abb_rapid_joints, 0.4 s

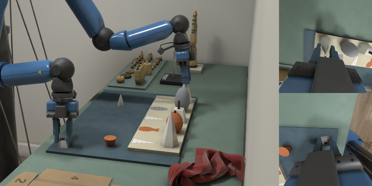R joints 8 -25 127 -10 -99 68, 284 -283 796, 3 -17 -98, -98 -21 1, 29. L joints -1 26 84 0 -101 1, 622 204 877, 17 0 -99, 0 -100 0, 33. Torso joints 666. Base. Camera 789 -1463 1382, -20 93 -32, 98 22 1
T_ROB_R: MoveAbsJ [8.2,-25.0,127.0,-9.8,-98.6,67.6], vmax, fine, tool0;
T_ROB_R: g_MoveTo 28.7;
T_ROB_L: MoveAbsJ [-1.3,26.2,84.3,0.0,-100.7,1.0], vmax, fine, tool0;
T_ROB_L: g_MoveTo 32.5;
Set_torso [666.2];
Set_base [0.0,0.0,0.0];

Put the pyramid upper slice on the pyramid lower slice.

T_ROB_R: MoveAbsJ [8.2,-24.9,127.0,-9.8,-98.8,67.6], vmax, fine, tool0;
T_ROB_R: g_MoveTo 20.9;
Set_base [-0.1,0.0,0.0];
